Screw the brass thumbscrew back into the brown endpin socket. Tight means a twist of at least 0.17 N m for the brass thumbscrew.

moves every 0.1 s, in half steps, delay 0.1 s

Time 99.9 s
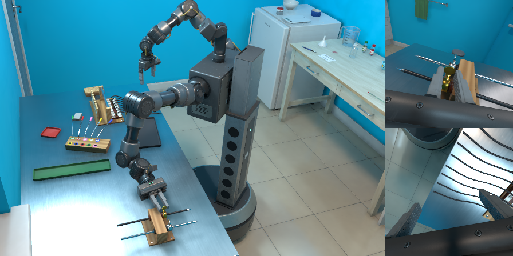C534 R445770764500600500455500411110e497677799 L487784526551518416415502448021e454714603

L500502500500526500500
L500502500502528499500
L500502500502528499500
L500502500502528499500
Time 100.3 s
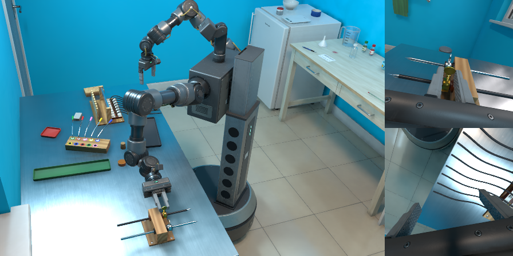C534 R445770764500600500455500411110e497677799 L487784526534518408406502466021e454713604

L500502500500528500500
L500502500500530500500
L500502500502530499500
L501502502502528499500
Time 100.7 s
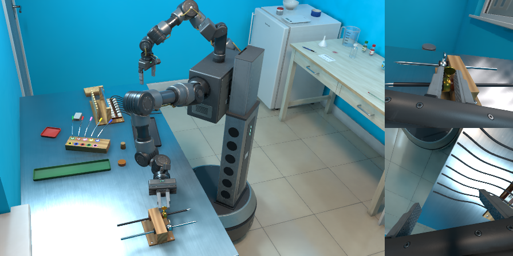C534 R445770764500600500455500411110e497677799 L487784526511518402401502489021e454713604

L501502502500526500500
L501502502499522498500
L501502502501518497500
L501502502502512499500
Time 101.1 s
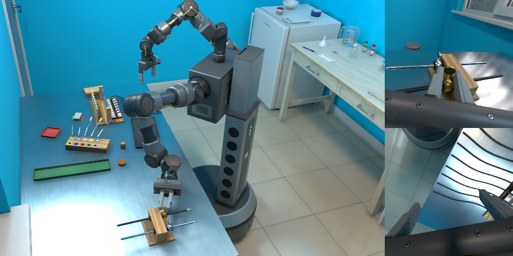C534 R445770764500600500455500411110e497677799 L487784526492518402400502508021e454715603

L501502502500506500500
hold
hold
L499502503502500499517
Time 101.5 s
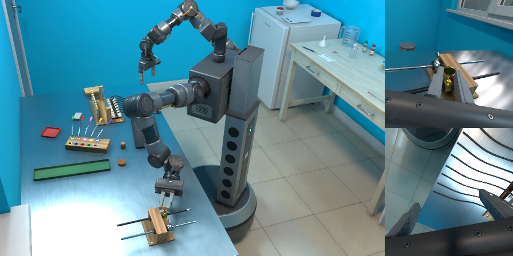C534 R445770764500600500455500411110e497677799 L487784526488518402401502512021e454716603

hold
hold
hold
L502498499500498500500
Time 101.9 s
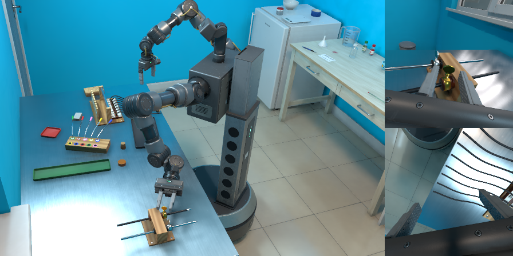C534 R445770764500600500455500411110e497677799 L487784526488519402401502513038e453716603

L502496499506492498500
L502496499513484500500
L501496502522474501500
L499496503528468501500
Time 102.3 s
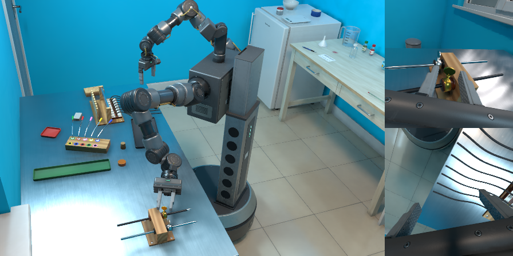C534 R445770764500600500455500411110e497677799 L487784526496525403400501504038e451712606

L499494503534464500500
L499496503536462504500
L501498502535460509500e502454529
L501498502536458511500
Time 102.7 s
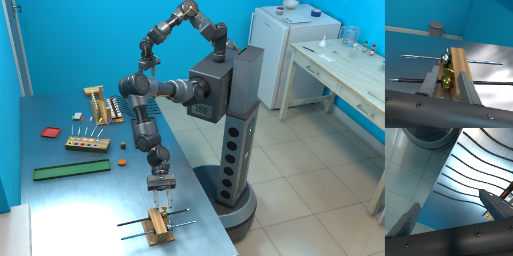C534 R445770764500600500455500411110e497677799 L487783526521547414403501477038e448700615

L500498500534458513500
L501498502533458516500
L501498502532460518500
L501496502530460519500
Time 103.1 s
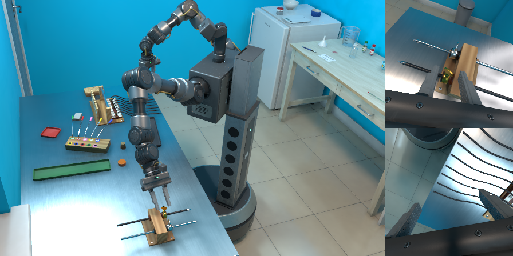C534 R445770764500600500455500411110e497677799 L487783526537569438414500449038e452693617

L503498501529460521500
L503500501528460524500
L503502501524460525500
L500500500523460528500
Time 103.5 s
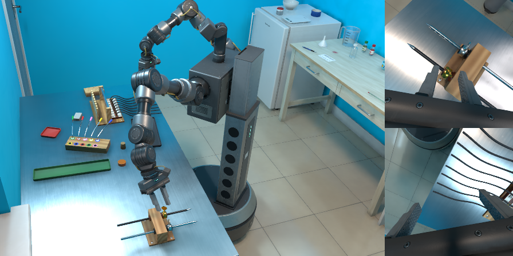C534 R445770764500600500455500411110e497677799 L487782526538586467433501425038e462691610

L500500500519460529500
L503502501517460530500
L503502501516460533500
L502502499512462534500
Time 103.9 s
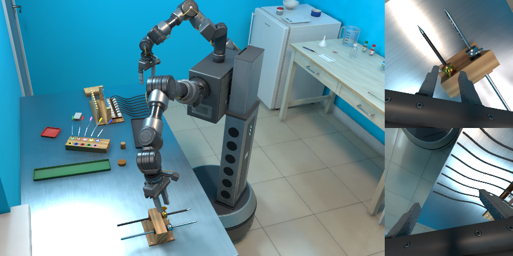C534 R445770764500600500455500411110e497677799 L487783526524597490459500409038e477692601

L502502499509466531500
L503502501507470525500
L502502499504478518500
L500502500502486512500
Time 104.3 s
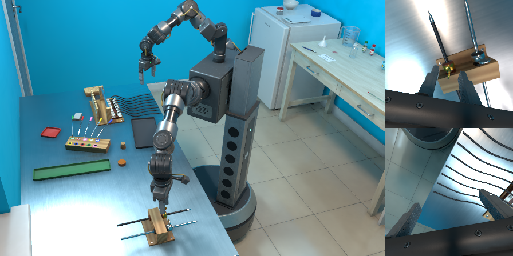C534 R445770764500600500455500411110e497677799 L487783526504600500483500402038e494694596

L500500500500492506500
hold
hold
hold
L500500500500500500462
